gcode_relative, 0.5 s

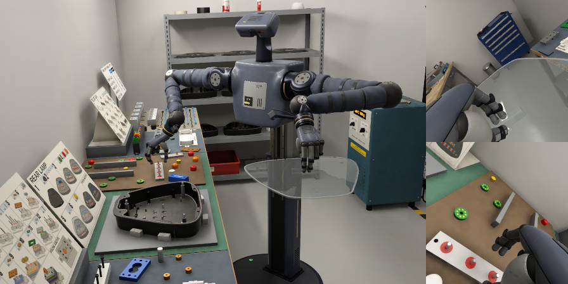R 355 -399 71, 0 0 -100, 78 -62 0, 49, tips 15 15 125, 24 79 125, 6 79 126, -10 40 66, -21 39 60. L 429 447 247, 13 14 -98, -68 -71 -19, 7, tips 16 -35 124, 24 -58 125, 7 -57 126, -10 -43 56, -22 -42 51. Base. Camera 1560 1123 734, -69 -66 -29, -68 73 -4

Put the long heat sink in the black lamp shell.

T1 G91 G1 X0.4 Y-0.2 Z-46.3 A-0.1 B0.0 C0.5 S48.8
T2 G91 G1 X0.0 Y0.0 Z0.0 A0.0 B0.0 C0.0 S0.0
